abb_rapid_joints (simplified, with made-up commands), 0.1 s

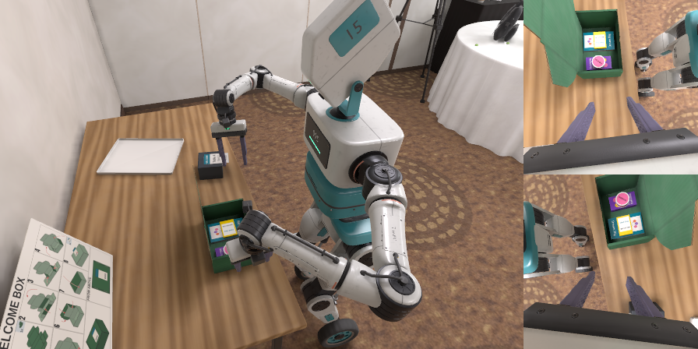R joints 93 59 -84 115 105 -89 -17, 389 -207 190, -7 21 -98, 96 -26 -12, 73. L joints 85 68 -77 110 105 -87 -40, 411 260 186, -2 -31 -95, -99 -13 6, 75. Torso joints 351. Base. Camera 496 769 953, -17 -74 -65, -98 22 0
T_ROB_R: MoveAbsJ [92.5,59.5,-84.0,115.5,104.6,-88.7,-17.4], v10, fine, tool0;
T_ROB_R: g_MoveTo 73.5;
T_ROB_L: MoveAbsJ [84.9,68.5,-77.1,110.3,105.3,-87.1,-39.7], v10, fine, tool0;
T_ROB_L: g_MoveTo 75.1;
Set_torso [350.6];
Set_base [0.0,0.0,0.0];

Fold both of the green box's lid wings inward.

T_ROB_R: MoveAbsJ [91.4,60.0,-84.6,107.5,105.8,-85.4,-33.5], v400, fine, tool0;
T_ROB_R: g_MoveTo 75.0;
T_ROB_L: MoveAbsJ [82.8,67.9,-77.4,97.5,109.9,-82.6,-56.5], v600, fine, tool0;
T_ROB_L: g_MoveTo 77.1;
